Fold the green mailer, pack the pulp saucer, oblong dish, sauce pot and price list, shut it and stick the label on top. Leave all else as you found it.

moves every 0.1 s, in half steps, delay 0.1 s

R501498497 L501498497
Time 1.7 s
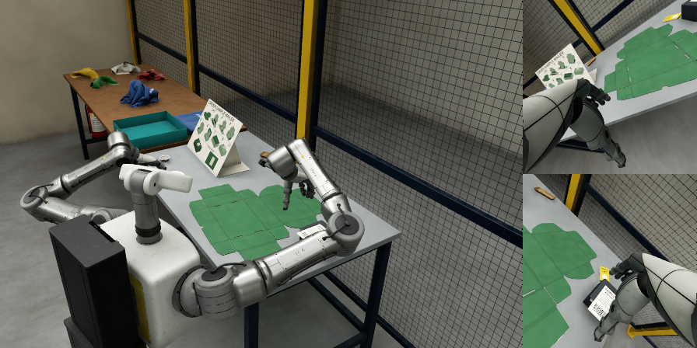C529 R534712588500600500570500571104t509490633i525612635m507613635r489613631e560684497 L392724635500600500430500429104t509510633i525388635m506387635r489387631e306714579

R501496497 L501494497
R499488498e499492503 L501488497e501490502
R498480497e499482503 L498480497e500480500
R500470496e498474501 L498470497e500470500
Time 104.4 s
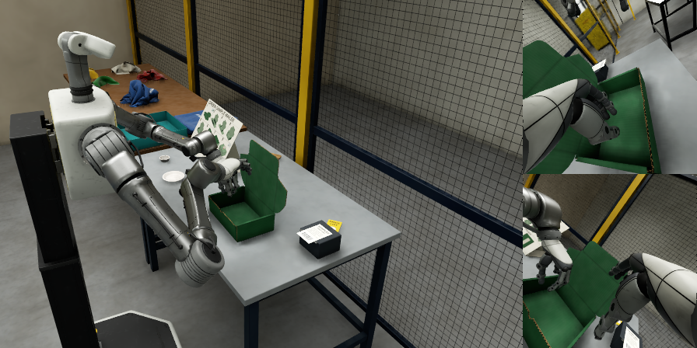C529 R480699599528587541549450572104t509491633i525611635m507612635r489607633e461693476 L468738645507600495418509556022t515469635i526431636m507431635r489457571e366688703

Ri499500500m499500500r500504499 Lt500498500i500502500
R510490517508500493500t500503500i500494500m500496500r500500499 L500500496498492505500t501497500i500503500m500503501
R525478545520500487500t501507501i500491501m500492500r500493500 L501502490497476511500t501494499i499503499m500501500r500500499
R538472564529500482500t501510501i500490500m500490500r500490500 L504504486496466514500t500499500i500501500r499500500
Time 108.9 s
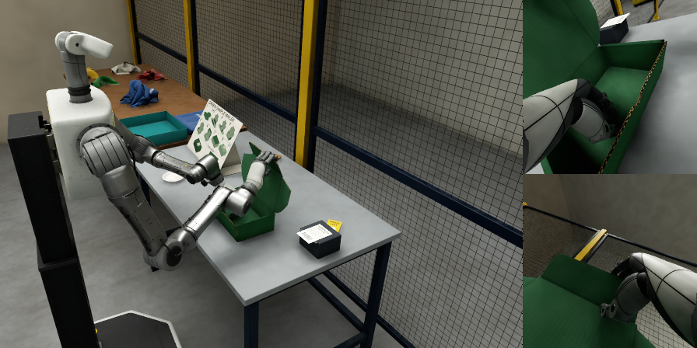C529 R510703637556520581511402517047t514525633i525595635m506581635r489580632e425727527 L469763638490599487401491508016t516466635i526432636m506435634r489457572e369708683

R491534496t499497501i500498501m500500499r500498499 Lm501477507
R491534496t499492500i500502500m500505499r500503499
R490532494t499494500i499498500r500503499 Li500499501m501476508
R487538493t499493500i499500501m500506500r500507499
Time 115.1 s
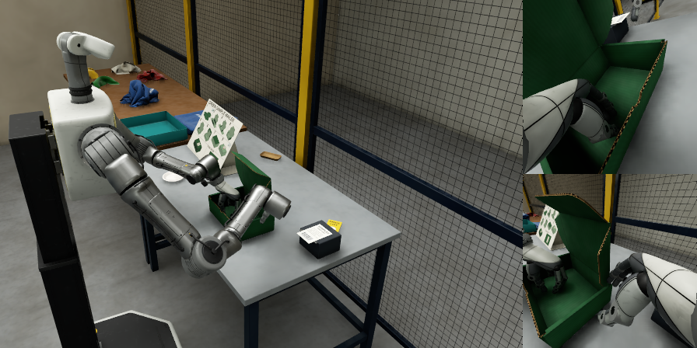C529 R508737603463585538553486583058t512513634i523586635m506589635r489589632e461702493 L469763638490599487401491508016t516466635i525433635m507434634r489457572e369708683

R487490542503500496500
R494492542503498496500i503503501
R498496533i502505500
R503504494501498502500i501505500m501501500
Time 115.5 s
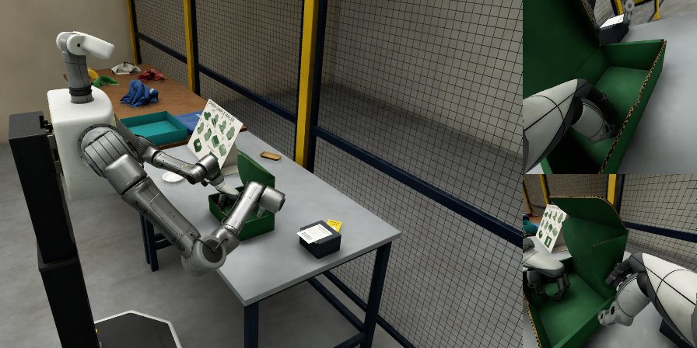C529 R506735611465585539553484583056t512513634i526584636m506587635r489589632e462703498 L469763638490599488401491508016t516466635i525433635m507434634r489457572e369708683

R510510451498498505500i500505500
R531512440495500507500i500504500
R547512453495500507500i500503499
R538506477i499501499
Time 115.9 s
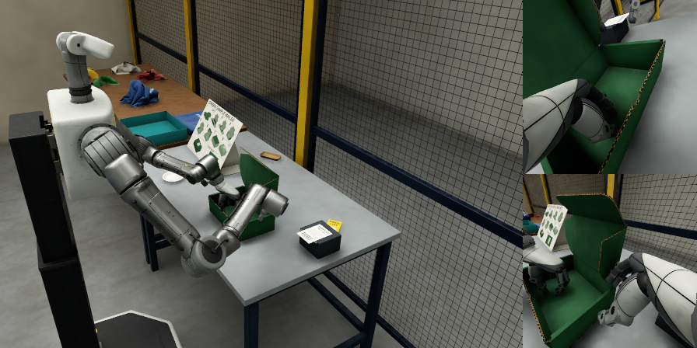C529 R510737602462585537554487583060t512513634i526590636m507588635r489589632e464700493 L469763638490599488401491508017t516466635i526432636m507434634r489457572e368708683

R514502492499498503500i499499500
Li501500500m502474508
hold
hold
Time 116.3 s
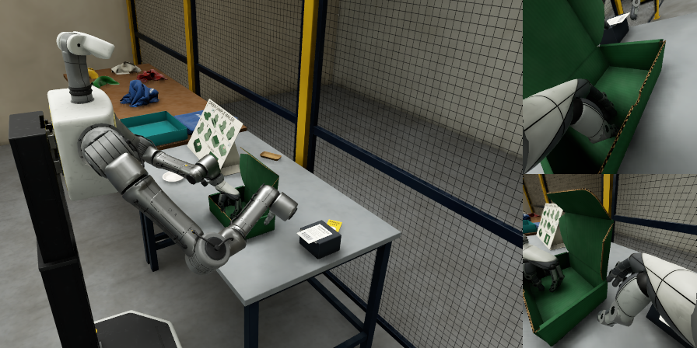C529 R513738600460584537553489584059t512513634i525589636m507588635r489589632e464699493 L469763638490599488401491508017t516466635i526433636m507434634r489457572e368708683

hold
R468496472 L486476508i499500500
R437490444t500501500i500498500m500498500r500498500 L477430513
R422486442496500497500t501505500i500495500m500495500r500495500 L477396513m500489502
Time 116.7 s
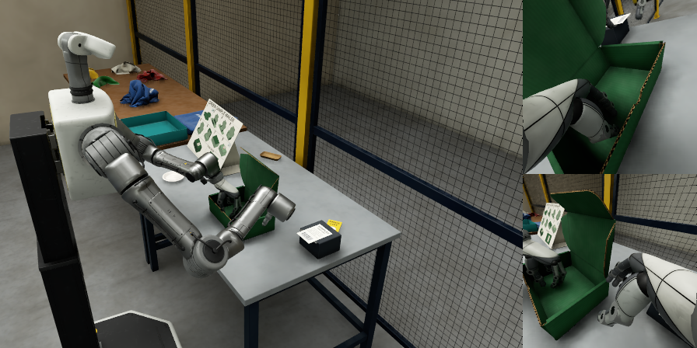C529 R508738595460584536553489584059t512513634i525588636m507588635r489589632e460700485 L467757640489599487401490508028t516466635i526433635m508411642r489457572e367706686

R424486462492496493500t501508500i500492500m500492500r500492500 L475386516498500501500t500501500i500499500m499515496
R434494505483492489500t502510500i500490500m500490500r500490500 L469408535492498498500t499505500i500495500m499517494e476454552
R445500542475490484500t502511500i500489500m500489500r500489500 L463434557483496494500t499508500i500492500m499509495
R450500562471488482500t502510500i500489500m500489500r500489500 L456460582474492489500t498510499i500490500m499498497
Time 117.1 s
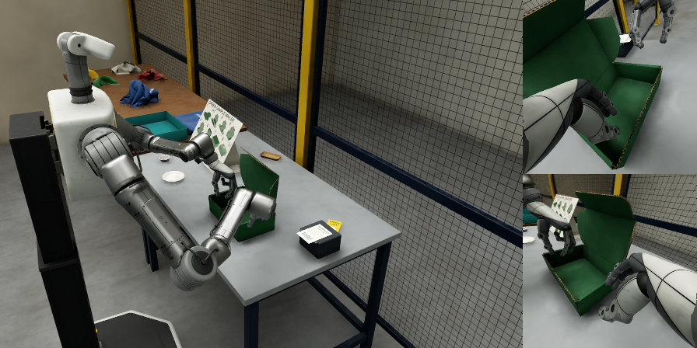C529 R494736593466591525549494587037t514524634i525577636m507576635r489577632e457701482 L461737646492598482400493506027t515470635i525428635m507425636r489457572e361698697

R450498562471488480500t502510500i500494500m500495500r500494500 L450476596466490489500t498510499i500490500m500492499
R449500560471490480500t501503500i500494500m500495500r500494499 L445484599464488485500t498511500i500489500m500490500
R452502561472490479500t501503500i500496500m500496500 L447486598464488485500t498510500i500490500m500490500
R458510569480492484500i499498500m500499500r500497500 L460490597467488486500m500494500
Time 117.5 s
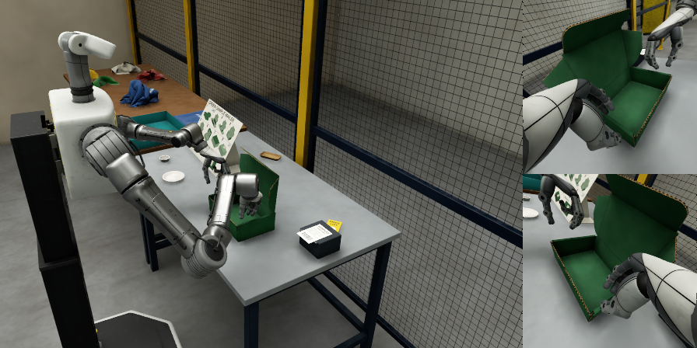C529 R485737606479598502542507590021t515531634i525568636m507568635r489569631e463702498 L452733666503591458400503499053t513483634i526415636m507414635r489457572e338689705

R466520576488494491500t501510497i499494498m500498499 L479492598471490489500
R475534578494496497500t500502500i500499500m500499500 L504496598482492492500
R480548571t500503499i500497499 L530496595
R488570541t500507498i500496499m500497499 L555502586
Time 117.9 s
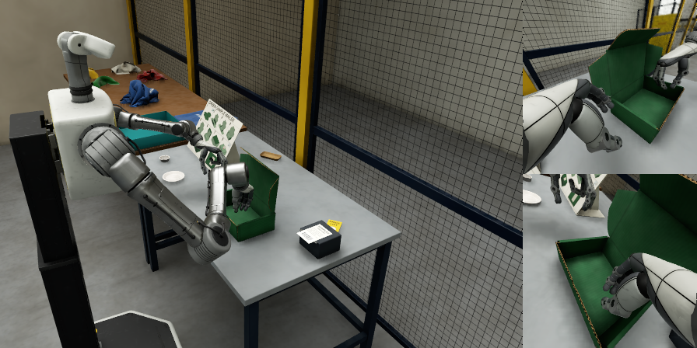C529 R479744622483598495540512591014t516536633i525565635m507567635r489568632e463706515 L452732687512583446401509493059t513486634i526412635m507412635r489457572e334680710

R495586512t500499500i500501500m500499500 L571508570
R498582497t499496501m500501500 L582514546
R499568494t499494502 L584518520
R500552496 L567516468
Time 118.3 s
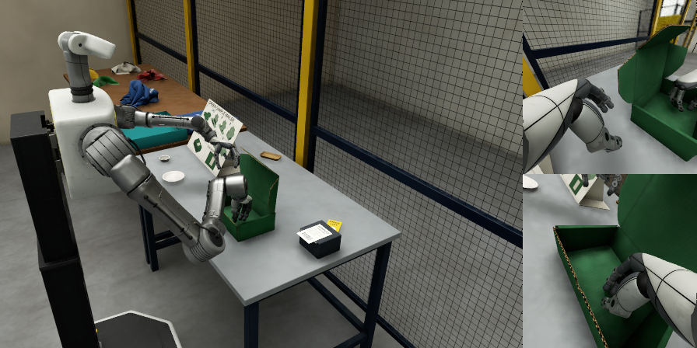C529 R479761624483598495540511591015t516535634i525566635m507567635r489568632e457710517 L469735698511583445401509493059t513486634i526412635m507412635r489457572e353683709

R498538497 L544510427
R497522495 L521504438
Ri500502501m500504503 L508502473
Ri500502501m500505503r500504502 L502502495
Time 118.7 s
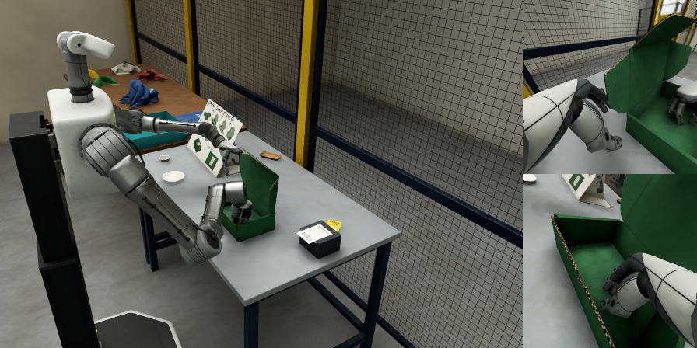C529 R479763625484599497540509591014t516534634i525565634m506564633r489565630e456711518 L475737688511583446401509493059t513486634i526412635m507412635r489457572e357686706

Ri500503501m500505504
R497520490i501504502m500507504r500505502 L498498497
Rm500508505r500506502 L479496487
Ri501505502r500507502 L461496476502500499500
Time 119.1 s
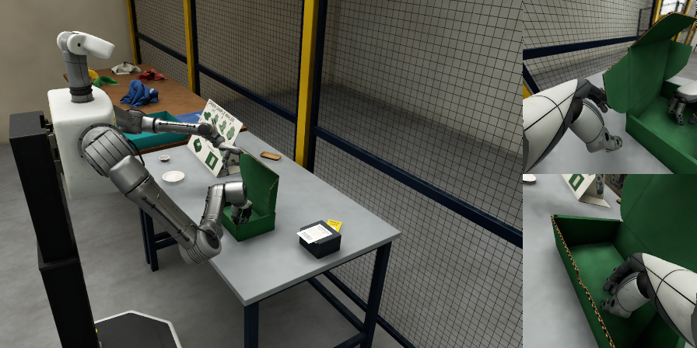C529 R479763625484599497540509591013t516534634i525564635m506563633r489565630e456711518 L473737687511583446401509493059t513486634i526412635m507412635r489457572e356686707

Rm500509505 L459500475
Ri501506502m500510505r499506502 L466504475501500497500
R498522492m500510505r499506502 L476504472501500497500i500504500
Ri501506502m501511506 L483502469503502496500i500506500
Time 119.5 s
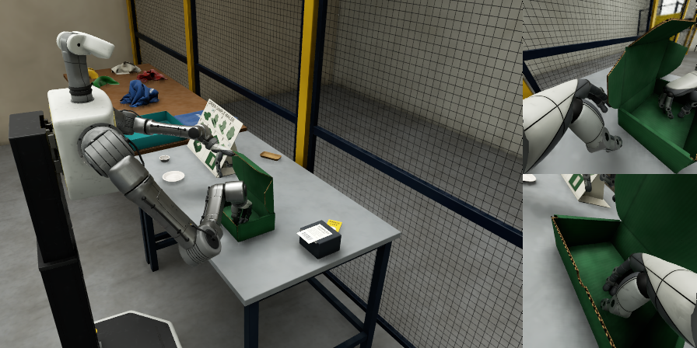C529 R479763625485599497540509591014t516534634i524565635m506563633r488566631e456711518 L466737682513584447401511492061t512487634i525408635m507412635r489457572e347687706

Ri501507502m501512506 L490500462503502496500
Rm501513506r500506503 L499496457503500496500i501506500
Rr500506503 L507492459503500496500i502505500
Ri501508501m500514506 L515490462503502496500i502504500
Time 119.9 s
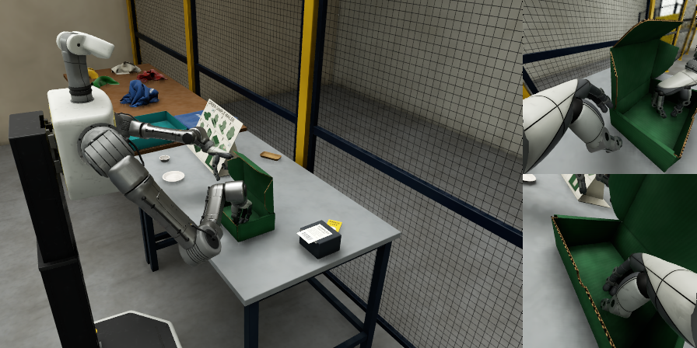C529 R479763625485599497540509591014t516534634i525565635m506564634r488567631e456711518 L465737675516585450401514492058t512487634i525413635m507412635r489457572e345691704

Rm500515506 L524490464503502496500
Ri501508501r500506502 L531490469
Ri501506502m501516507r500507502 L534492474502502495500i502498500
Rm501517507 L529496482
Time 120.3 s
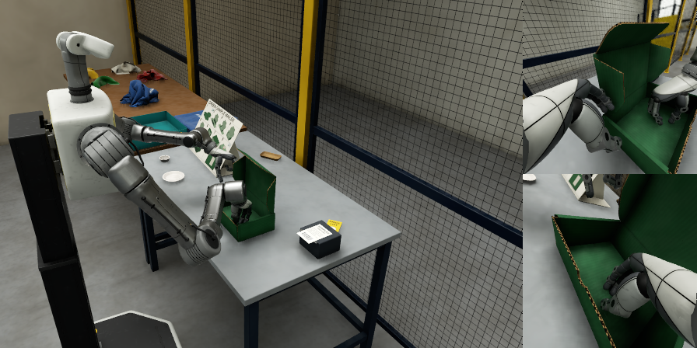C529 R479763625485599497540509591015t516534634i525568635m506564634r488567631e456711518 L471735669518585451402516493056t512487634i525418635m507412635r489457572e349694701

L494504506498500501500i502495500
Rm501518507 L461510533497500506500i501494500
Ri501505501 L460512556495502507500i500495500
Rm500519507r500505502 L481510561495502507500i500496500
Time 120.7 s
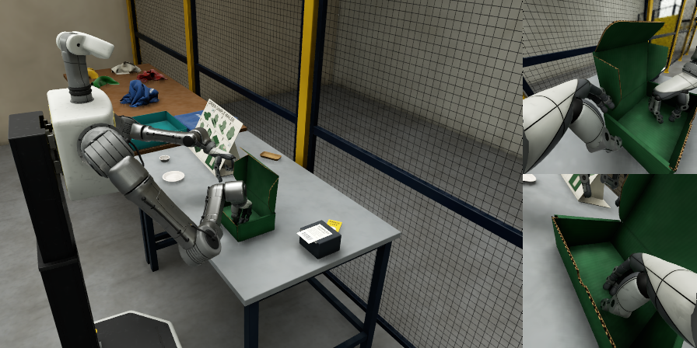C529 R479763624485599497540509591016t516534634i525568636m507565634r489569632e456711518 L466737675515585449401514493059t512487634i527412635m507412635r489457572e346690704

Ri501504501 L496506543i499499500
Rm500520507 Li499501500
Ri500504501
Ri500503501m500521507 L502500499500500500500
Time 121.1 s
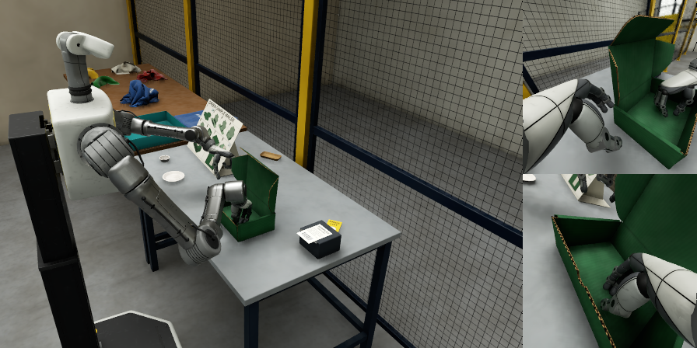C529 R479763625485599497540509591016t516534634i525568636m506564634r488568632e456711518 L465738680513584448401511493059t512487634i526411635m507412635r489457572e346687706

Rm500522507r501504502 L502500499
hold
Rm501523507
Ri500502500m501523507
Rm501524507 L502502499
Rr500504501 L504504500
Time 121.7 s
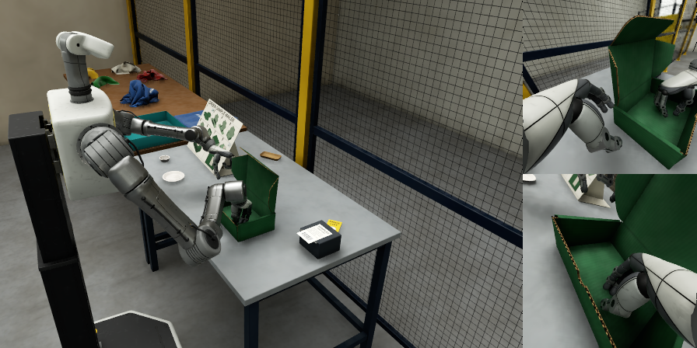C529 R479763625485599497540509591016t516534634i525568636m506565634r489568632e456711518 L465738680514584448401512493059t512487634i526411635m507412635r489457572e346687706

Rm501525507
Ri501500500r499503501
Rm501526507
Ri500500501
R497508490i500500501m501527508 L490494506
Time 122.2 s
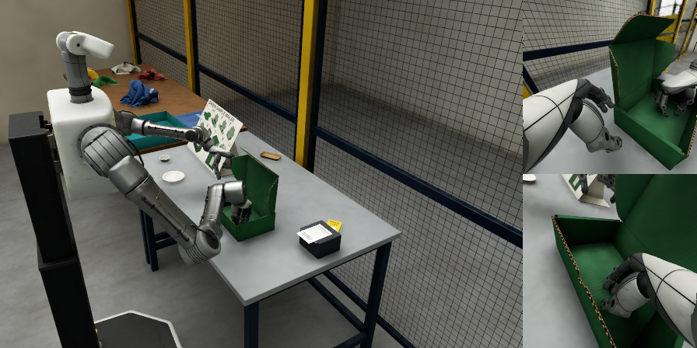C529 R479763625485599497540509591016t516534634i525568636m506565634r489568631e456711518 L466738680514584448401512493059t512487634i526411635m507412635r489457572e347688706

R497470481 L458480523
R494430476i500498499r500500501 L427468538
R491402475m500505500r500497499 L414462543
R492394470t500497500i500502499m499485495r500499499 L425466534
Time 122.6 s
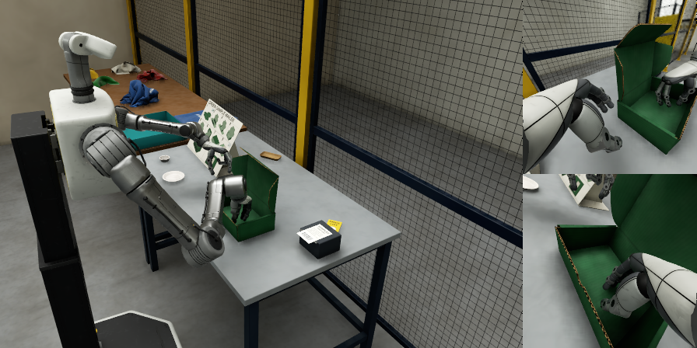C529 R478751621484599496540510591028t516534634i525567635m507590642r488570633e459709513 L454733688514584448401512493059t512487634i526411635m507412635r489457572e334680710

R503400464503502501500t499494500i500506500m499487496r500504499 L457480517
R520416457505504502500t499491500i500509500m500494496r500508499
R544436444510508501500t498490500i500510500m500503497r500510500
R560448430513512499500r500508500
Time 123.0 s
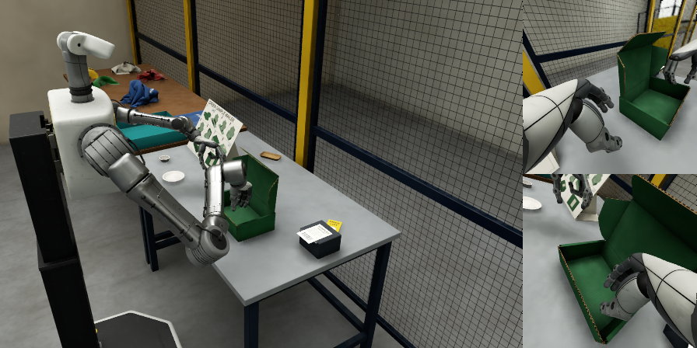C529 R482733613484599501543506590035t514526634i525576635m507578636r488577631e463704505 L448731690514584448401512493059t512487634i526411635m507412635r489457572e330676711

R566454425515512498500
R564454426515512498500t500498500
R564456426515514498500
R567458426515514498500
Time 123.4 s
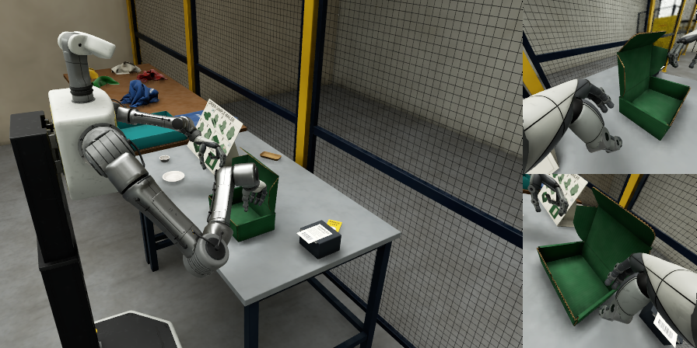C529 R496723598486598514552495585042t514522634i525580635m506580635r488581632e462699488 L448731690514584448401512493059t512487634i526411635m507412635r489457572e330676711

R568458428515514498500
R567458426515514498500
R565458427515512498500
R555464438512510498500
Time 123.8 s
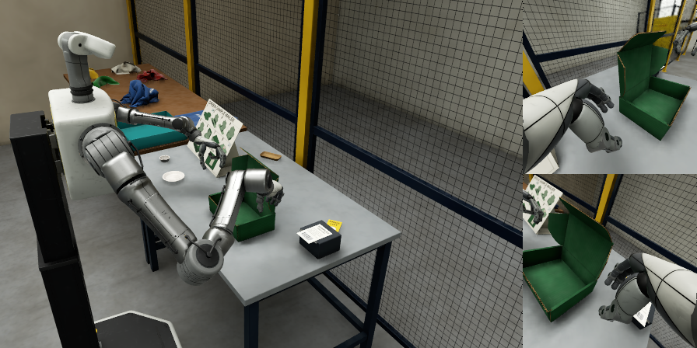C529 R510715583489596526560486579043t514521634i525580635m506580635r488581632e460693475 L448731690513584447401511493059t512487634i526411635m507412635r489457572e330676711

R529480466508506498500
hold
hold
hold
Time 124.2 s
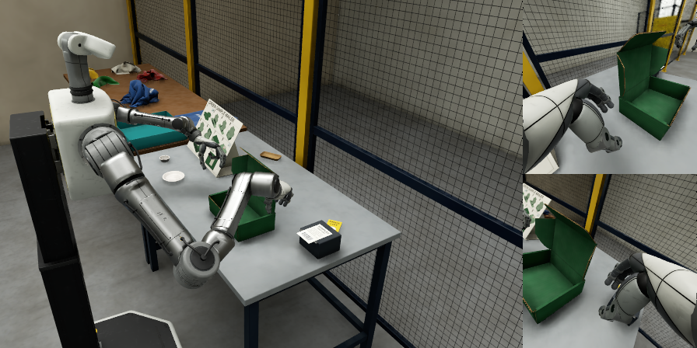C529 R514712579490595530562482577043t514521634i525580635m506580635r488581632e459691471 L448731690513584447401511493059t512487634i526411635m507412635r489457572e330676711

hold
hold
R495498496 L496496497
R495496496
hold
